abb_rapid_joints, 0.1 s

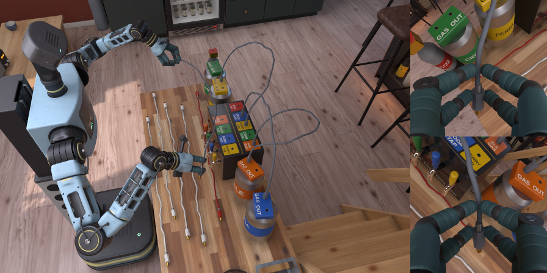R joints 8 59 1 133 54 -73 77, 500 -265 234, 71 22 -67, 61 -68 42, 1, tips 19 -9 129, 19 8 129, -19 13 130, -19 -13 130. L joints 13 65 7 125 70 -79 79, 501 316 268, 64 -21 -74, -58 -76 -28, 2, tips 18 10 129, 19 -9 129, -19 -13 130, -19 13 130. Torso joints 697. Base. Camera 399 -929 1206, 11 63 -77, 98 -21 -3
T_ROB_R: MoveAbsJ [8.1,58.8,1.1,133.3,54.3,-73.5,77.5], vmax, fine, tool0;
T_ROB_R: g_MoveTo 1.2;
T_ROB_R: Set_thumb [18.8,-8.9,129.0];
T_ROB_R: Set_index [18.6,8.4,128.9];
T_ROB_R: Set_middle [-18.6,13.3,130.3];
T_ROB_R: Set_ring [-18.6,-12.7,130.0];
T_ROB_L: MoveAbsJ [12.5,65.2,7.4,125.2,69.7,-78.9,78.6], vmax, fine, tool0;
T_ROB_L: g_MoveTo 2.3;
T_ROB_L: Set_thumb [18.4,9.7,129.1];
T_ROB_L: Set_index [18.6,-8.8,129.2];
T_ROB_L: Set_middle [-18.6,-13.2,129.6];
T_ROB_L: Set_ring [-18.6,12.5,129.6];
Set_torso [696.7];
Set_base [0.0,0.0,0.0];

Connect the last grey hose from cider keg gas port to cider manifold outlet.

T_ROB_R: MoveAbsJ [13.5,43.7,-11.2,130.9,27.1,-64.0,92.2], vmax, fine, tool0;
T_ROB_R: g_MoveTo 0.0;
T_ROB_R: Set_thumb [18.7,13.5,115.3];
T_ROB_R: Set_index [18.6,-24.7,105.0];
T_ROB_R: Set_middle [-18.6,-24.5,103.9];
T_ROB_R: Set_ring [-18.6,24.0,104.7];
T_ROB_L: MoveAbsJ [7.3,56.1,9.0,127.3,49.3,-66.7,92.3], vmax, fine, tool0;
T_ROB_L: g_MoveTo 0.0;
T_ROB_L: Set_thumb [18.4,-16.5,112.1];
T_ROB_L: Set_index [18.6,29.2,98.2];
T_ROB_L: Set_middle [-18.6,28.8,97.6];
T_ROB_L: Set_ring [-18.6,-29.3,97.5];
